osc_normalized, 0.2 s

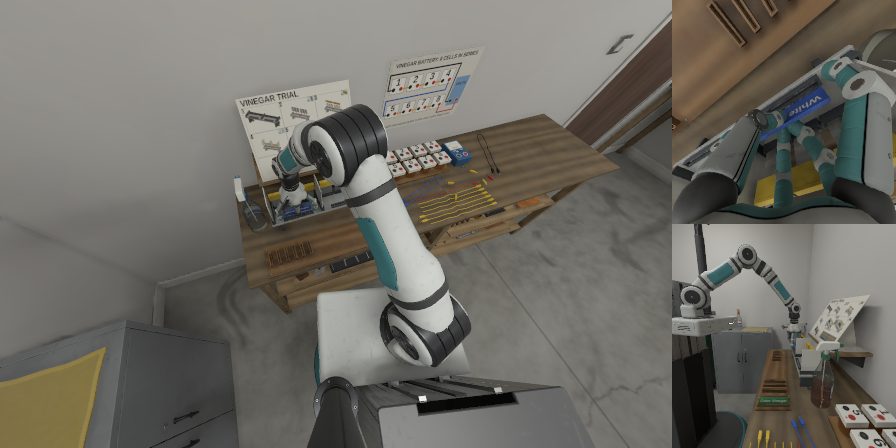R 567 295 135, 5 1 -100, 97 25 6, 4, tips 0 -9 148, 72 -23 147, 6 9 147, -7 9 147, -71 -23 147. Base. Head -5 58. Camera 11 183 891, 52 -5 -85, -9 -100 0

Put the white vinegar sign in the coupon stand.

[-0.001, -0.008, -0.020, -0.033, 0.116, -0.028, 1.00, 0.000, 0.000, 0.000, 0.000, 0.000, 0.000, 0.000, 0.000, 0.000, 0.000, 0.000, 0.000, 0.000, 0.000, 0.000, 0.000, 0.000, 0.000, 0.000, 0.000]
